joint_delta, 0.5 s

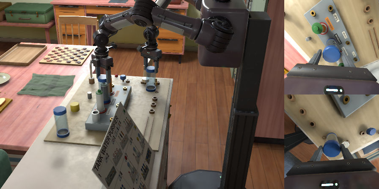R joints 107 46 -122 122 -67 0 104, 384 -184 137, -1 0 -100, 86 -51 0, 59. L joints 109 1 -132 65 -58 35 -150, 593 51 182, 0 0 -100, -81 58 0, 66. Torso joints 839. Base. Camera 179 1505 922, 13 -86 -49, -99 -15 0

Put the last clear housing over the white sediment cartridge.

R506504504503496506495494 L506501502504497502501500
